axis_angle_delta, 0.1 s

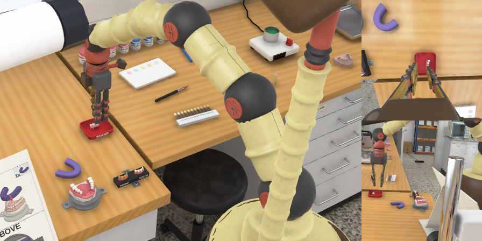R 739 -120 78, -1 0 -100, 95 -32 0, 25. Base. Camera -288 929 1288, 43 -64 -64, -79 -61 8

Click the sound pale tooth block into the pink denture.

position: -4.7 1.3 1.8; rotation: 0.02 1.00 0.08 0.2
base: 0.0 0.0 0.0
